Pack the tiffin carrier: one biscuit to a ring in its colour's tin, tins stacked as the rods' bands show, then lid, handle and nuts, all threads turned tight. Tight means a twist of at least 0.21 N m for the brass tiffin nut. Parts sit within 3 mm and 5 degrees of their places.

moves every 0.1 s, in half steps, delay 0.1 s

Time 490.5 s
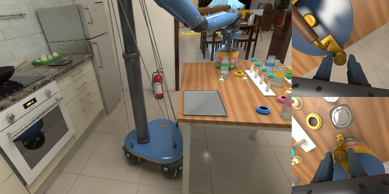C528 R653586568500600500411500545034e582530531 L663586613499600501439499579034e584531610

R499498502500396500500 L498500499501398498500
R497500501500398500500 L498498499500398500500
R498500499500398500500 L500498500500398500500
R498500499500398500500 L499500502500398500500
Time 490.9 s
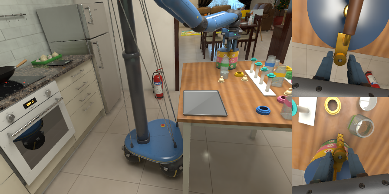C528 R653586568500600500405500469034e582529531 L663586613499600500401499512034e584531610

R500498500500398500500 L500500500501396498500
R500498500500398500500 L500500500501396498500
R500500500500398500500 L500498500500398500500
R500500500500398500500 L498498499500398500500
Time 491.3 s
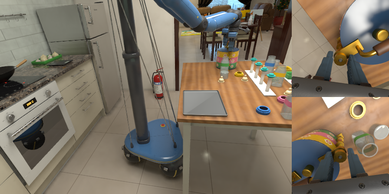C528 R653586568500600500455500411034e582529531 L663586613500600500422500438034e584531610

R500498500501396498500 L498498499500398500500
R498500499501404498500 L500500500500406500500
R498500499500442500500 L500500500500442500500
R500498500500480500500 L500500500500480500500
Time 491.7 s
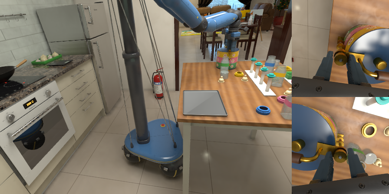C528 R653586568500600500525500403034e581530531 L663586613499600500481500402034e584531610

hold
R500500500500500500486 L500498500500500500486
hold
hold
hold
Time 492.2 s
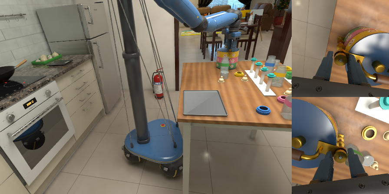C528 R653586568500600500529500404034e582530531 L663586613499600500486500401034e584531610

hold
hold
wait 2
R498500499500544500500 L497500501500544500500
R498500499500588500500 L497500501500588500500
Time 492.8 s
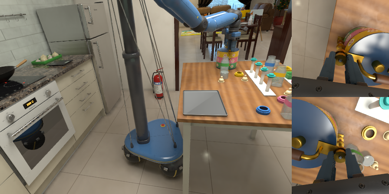C528 R653586568500600500529500404025e582530531 L663586613499600500485500401025e584531610

R498500499500602500500 L499500502500600500500
R498500499500602500500 L499500502500602500500
R498500499500602500500 L499500502500602500500
R498500499500602500500 L499500502500604500500
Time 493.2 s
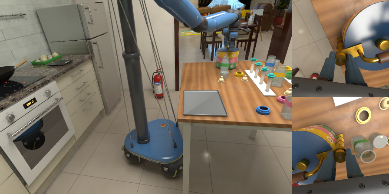C528 R653586568500600500458500409025e582530531 L663586613499600500424500435025e584531610

R498500499500602500500 L499500502500604500500
R498500499502602501500 L499500502500602500500
R498500499502604501500 L499500502500602500500
R498500499500604500500 L499500502499602502500
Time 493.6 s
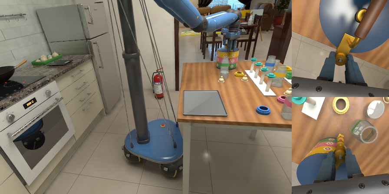C528 R653586568500600500406500465025e582530531 L663586613500600501400500508025e584531610

R498500499500602500500 L499500502499602502500
R498500499500602500500 L499500502499604502500
R498500499500602500500 L499500502500604500500
R498500499502602501500 L499500502500602500500
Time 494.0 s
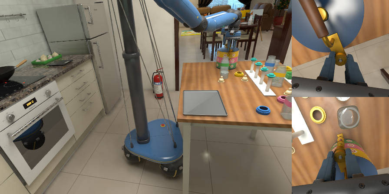C528 R653586568501600500409500542025e582529531 L663586613500600500436499577025e584531610

R498500499502602501500 L499500502500602500500
R498500499500602500500 L499500502500602500500
R498500499502604501500 L499500502499602502500
R498500499502604501500 L499500502499602502500
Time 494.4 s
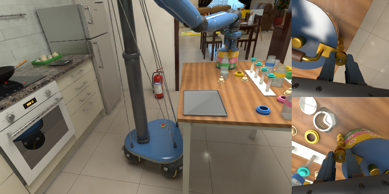C528 R653586568501600500466500594025e582530531 L663586613500600501509499600025e584531610

R498500499501602503500 L500500500500604500500
R498500499501602503500 L500500500500604500500
R498500499500604500500 L500500500500602500500
R498500499500602500500 L499500502499602502500
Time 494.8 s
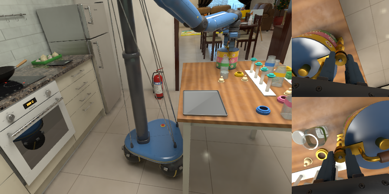C528 R653586568500600500543500590025e582529531 L663586613500600501577500563025e584531610

R498500499500602500500 L499500502499602502500
R498500499500602500500 L499500502499602502500
R498500499502602501500 L499500502499602502500
R498500499502604501500 L499500502500602500500
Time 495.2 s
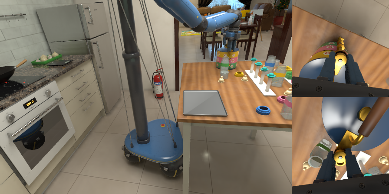C528 R653586568500600500594500534025e582529531 L663586613500600501600501490025e584531610

R498500499500604500500 L497500501500602500500
R498500499500602500500 L498500499499604502500
R498500499500602500500 L497500501499604502500
R498500499500594500510 L497500501500594500510
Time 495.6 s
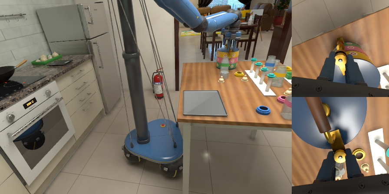C528 R653586568500600500590500456025e582530531 L663586613500600501563501422025e584531610

R498500499500558500509 L499500502500558500509
R498500499500520500500 L499500502499520502500
hold
hold
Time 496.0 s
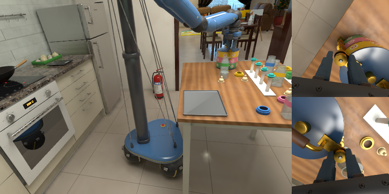C528 R653586568500600500561500421025e582530531 L663586613499600501522501402035e584531610

hold
R500498500500492500500 L499498497500492500500
R500498500500456500500 L499500497501456498500
R500498500500418500500 L498500499501418498500
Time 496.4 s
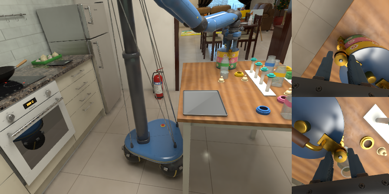C528 R653586568500600500563500423034e581530531 L663586613499600500525501403034e584531610

R500498500500402500500 L499500502500402500500
R500498500500398500500 L500498500500398500500
R500500500500398500500 L500498500500398500500
R500500500500398500500 L500500500500398500500
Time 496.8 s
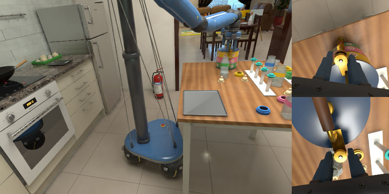C528 R653586568500600500598500481034e582530531 L663586613500600500581501442034e584531610

R500500500500398500500 L500500500500398500500
R499498502500398500500 L498498499500398500500
R497498501500396500500 L498498499502396501500
R498500499500396500500 L500500500502396501500
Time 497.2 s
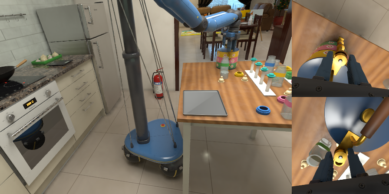C528 R653586568500600500583500556034e582529531 L663586613500600500599500516034e584531610

R500500500500398500500 L500500500501398498500
R500498500500398500500 L500500500501398498500
R500498500500398500500 L500500500500398500500
R498500499500398500500 L500498500500398500500
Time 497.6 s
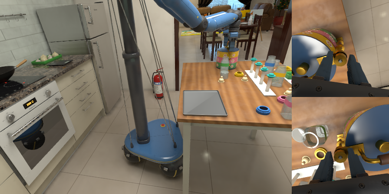C528 R653586568500600500518500598034e582529531 L663586613500600501558500582034e583531610

R498500499500398500500 L498498499500398500500
R498500499500398500500 L498498499500398500500
R500498500501398498500 L500500500500398500500
R500498500501398498500 L500500500500398500500
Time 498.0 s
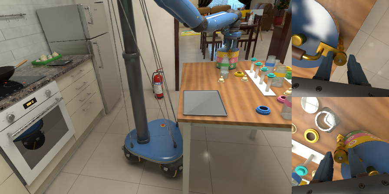C528 R653586568500600500443500582034e582529531 L663586613499600500483500599034e584531610

R500500500498398499500 L500500500500398500500
R500498500498396499500 L500498500500398500500
R500498500500396500500 L499498502501396498500
R500500500500398500500 L497500501503396499500
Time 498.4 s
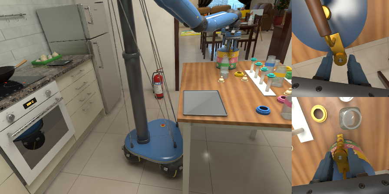C528 R653586568500600500401500517034e582530531 L663586613499600500418499558034e584531610

R500500500500398500500 L498500499500398500500
R498498499500398500500 L501498498500398500500
R498498499500398500500 L500498500500398500500
R500500500500398500500 L500500500500398500500
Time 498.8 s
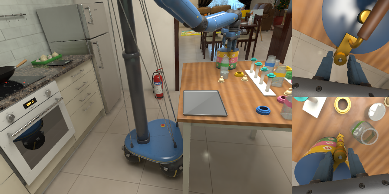C528 R653586568500600500418500443034e582529531 L663586613499600500402499483034e584531610

R500500500501398498500 L498500499500398500500
R500500500501396498500 L498498499501398498500
R498500499498398499500 L498500499503398499500
R500498500498406499500 L500500500500404500500
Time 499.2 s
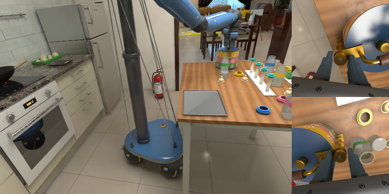C528 R653586568500600501484501401034e582530531 L663586613500600500443500418034e583531610

R499498502500442500500 L500498500500442500500
R500498500500480500500 L500498500500480500500
L500500500
R498500499500500500485 L500500500500500500485
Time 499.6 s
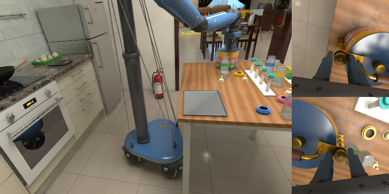C528 R653586568500600500529500404034e582529531 L663586613499600500486500401034e584531610

hold
hold
hold
hold
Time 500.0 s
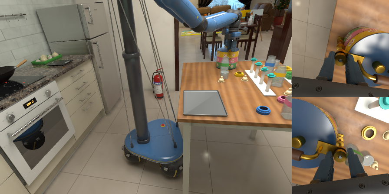C528 R653586568500600500529500404028e582530531 L663586613499600500486500401027e584531610

hold
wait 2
R500498500500544500500 L499498502500544500500
R500498500500588500500 L499498502500588500500
R500500500500602500500 L499498502500602500500
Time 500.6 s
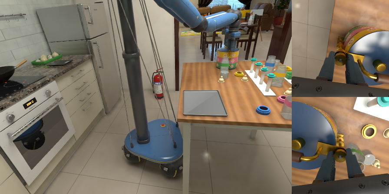C528 R653586568500600500516500401027e582530531 L663586613499600500472500404027e584531610

R500500500500602500500 L499498502500602500500
R501500498502602501500 L500498500500602500500
R501500498502602501500 L500498500499602502500
R499500497500602500500 L499498502499602502500
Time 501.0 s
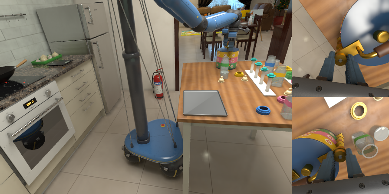C528 R653586568500600500441500419027e582529531 L663586613500600501413500452027e584531610

R499500497500602500500 L499498502500602500500
R499500497500602500500 L499498502500602500500
R499500497500604500500 L499498502499602502500
R499500497500604500500 L499498502499602502500
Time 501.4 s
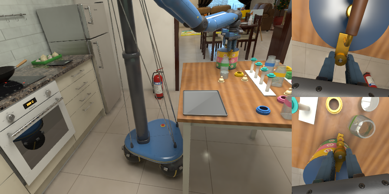C528 R653586568500600501401500484027e582529531 L663586613500600500404500527027e583531610

R499500497500604500500 L498498499500604500500
R498500499500602500500 L496498498500604500500
R499498502500602500500 L498498499500602500500
R500498500500602500500 L498498499499602502500
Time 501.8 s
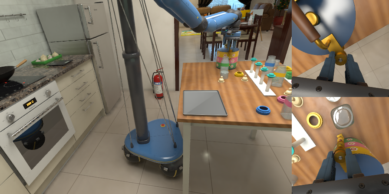C528 R653586568500600500419500559026e581530531 L663586613500600500452500587026e584531610

R500498500500604500500 L497498501499604502500
R501500498500606500500 L497498501500606500500
R501500498500606500500 L499500502500606500500
R501500498500604500500 L500500500500604500500
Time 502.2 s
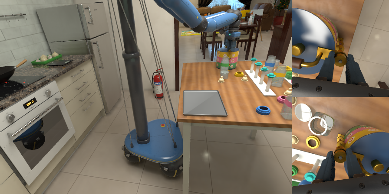C528 R653586568500600500484500599027e581530531 L663586613500600500527500596027e584531610

R501500498500604500500 L500500500500604500500
R501500498500604500500 L496498498500604500500
R499500502500604500500 L497498497500604500500
R498498504503604499500 L496500494499606502500
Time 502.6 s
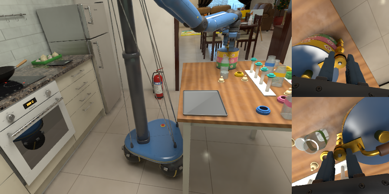C528 R653586567500600500558500581027e582530531 L664586614500600500587500549027e584531610

R499498506503602499500 L496500494499604502500
R501498507501604498500 L494500495499604502500
R503498508501606498500 L494500499499606502500
R502498505501604498500 L496500500499604502500
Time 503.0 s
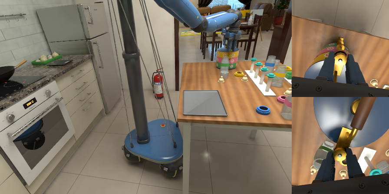C528 R653587567500600500599500516027e582530531 L664586613500600501596500473027e584531610

R502498501500602500500 L497500501499604502500
R503498499500604500500 L496500500499606502500
R503498499501598498500 L496500500500598500500
R501498498501562498500 L497500501500560500500
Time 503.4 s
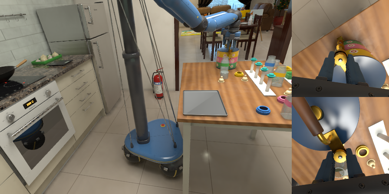C528 R653586568499600500581500442027e582529531 L663586613500600500548500413027e584531610

R500498500500522500500
hold
L499500502502502501500
hold
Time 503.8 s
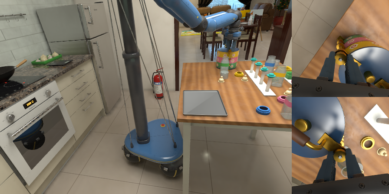C528 R653586568500600500563501422026e582529531 L663586613500600500524500403026e583531610

hold
R500500500500500500500
hold
hold
hold
R500500500500500500512 L500500500500502500512
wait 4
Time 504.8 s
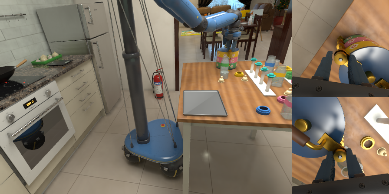C528 R653586568500600500563501423035e582529531 L663586613500600500524500403038e584531610

hold
hold
hold
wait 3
R498500499501502498500
